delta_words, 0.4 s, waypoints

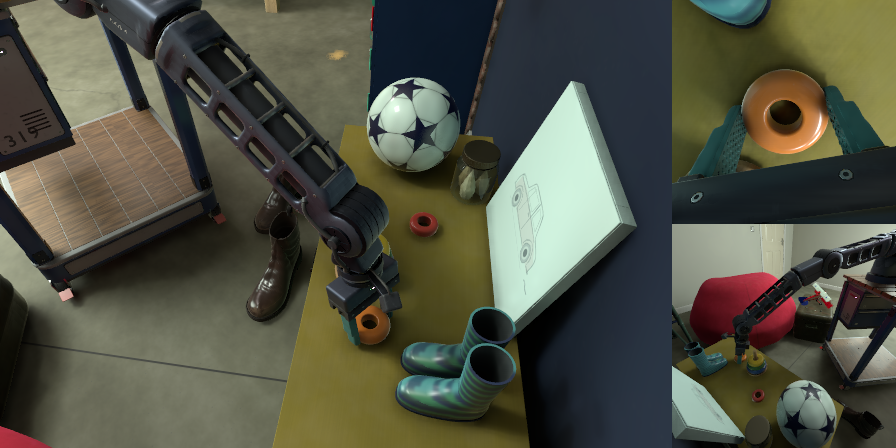R 53 692 382, 15 97 -17, -75 0 -66, 66. Camera 1187, -1 75 66, 100 1 0

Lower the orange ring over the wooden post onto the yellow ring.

R up 104 away 27 close 12
